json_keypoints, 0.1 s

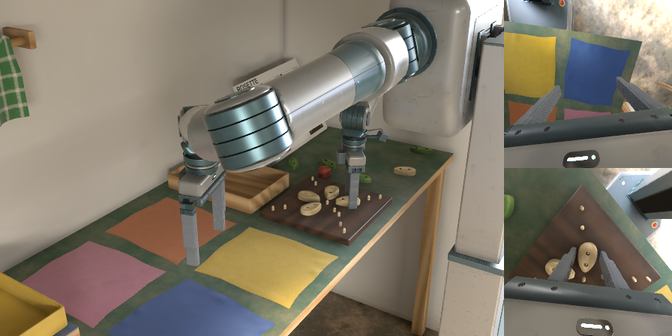R 312 -164 36, 0 0 -100, -58 81 0, 54. L 337 473 222, 0 0 -100, -27 96 0, 128. Base. Camera -357 1290 890, 52 -74 -43, -82 -57 -2
{"right": {"points": [311.8, -164.2, 156.2, 333.3, -194.5, 36.2, 290.1, -134.0, 36.2]}, "left": {"points": [336.3, 473.1, 341.9, 316.9, 544.3, 221.8, 356.2, 401.6, 222.1]}, "base": [0.0, 0.0, 0.000]}

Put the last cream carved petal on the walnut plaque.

{"right": {"points": [312.0, -164.2, 164.8, 333.6, -194.4, 44.8, 290.4, -133.9, 44.8]}, "left": {"points": [336.3, 472.9, 341.9, 317.0, 544.2, 221.8, 356.2, 401.5, 222.0]}, "base": [0.0, -0.1, 0.000]}
